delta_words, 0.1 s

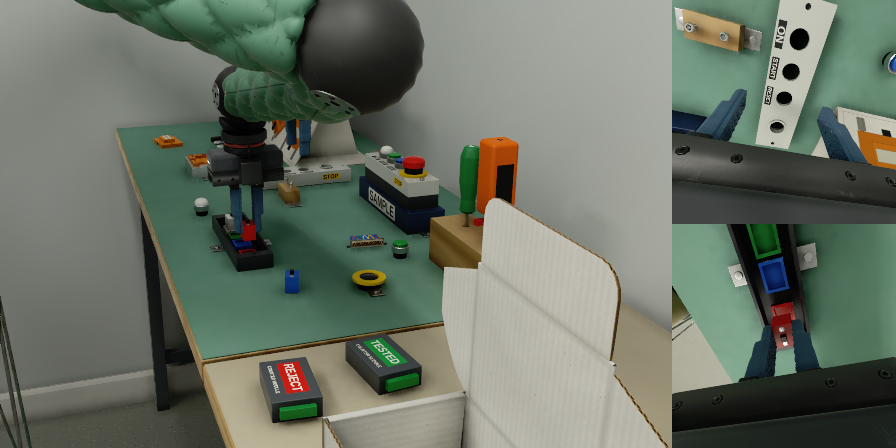R -140 437 1213, 0 100 0, 95 0 32, 19. L -78 412 1629, 0 100 1, -34 -1 94, 80. Base. Camera 498, 0 34 94, 100 0 0

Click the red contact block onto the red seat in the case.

R right 1 down 13 tipleft 1 close 19 L right 0 B500500500
